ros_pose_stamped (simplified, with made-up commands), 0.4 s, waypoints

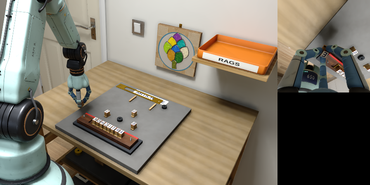R 372 3 89, 1 0 -100, -13 -99 0, 15, tips 0 -12 144, 16 6 146, -16 6 146. Base. Camera -491 -450 739, 83 18 -53, 23 -97 4
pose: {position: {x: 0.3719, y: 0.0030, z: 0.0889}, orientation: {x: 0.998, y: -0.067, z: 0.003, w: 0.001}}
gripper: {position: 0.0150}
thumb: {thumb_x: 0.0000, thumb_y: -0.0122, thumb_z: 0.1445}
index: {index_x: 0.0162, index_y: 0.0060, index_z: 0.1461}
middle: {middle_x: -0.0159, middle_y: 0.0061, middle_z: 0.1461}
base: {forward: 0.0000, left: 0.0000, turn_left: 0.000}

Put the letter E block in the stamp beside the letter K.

pose: {position: {x: 0.3212, y: -0.0561, z: 0.1015}, orientation: {x: 0.989, y: -0.150, z: 0.000, w: 0.001}}
gripper: {position: 0.0002}
thumb: {thumb_x: 0.0000, thumb_y: -0.0087, thumb_z: 0.1430}
index: {index_x: 0.0042, index_y: 0.0040, index_z: 0.1411}
middle: {middle_x: -0.0043, middle_y: 0.0027, middle_z: 0.1407}
base: {forward: -0.0001, left: 0.0000, turn_left: 0.000}
